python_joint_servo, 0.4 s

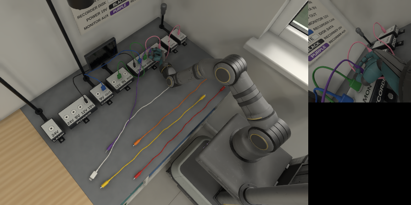R joints 9 60 10 91 15 -59 78, 699 -31 864, 93 37 -2, 36 -93 -10, 0, tips 14 29 90, 16 47 93, 5 38 53. Torso joints 492. Base. Camera 213 452 1655, 29 -34 -90, -69 -72 5
arm.servo_j([0.149, 1.043, 0.183, 1.589, 0.261, -1.029, 1.359])
arm.gripper.move(0.000)
arm.move_thumb(0.014, 0.029, 0.090)
arm.move_index(0.016, 0.047, 0.093)
arm.move_middle(0.005, 0.038, 0.053)
torso.move(0.492)
base.move(0.000, 0.000, 0.000)

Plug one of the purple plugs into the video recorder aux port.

arm.servo_j([0.129, 1.011, 0.163, 1.599, 0.331, -0.893, 1.239])
arm.move_thumb(0.018, 0.052, 0.075)
arm.move_index(0.020, 0.025, 0.074)
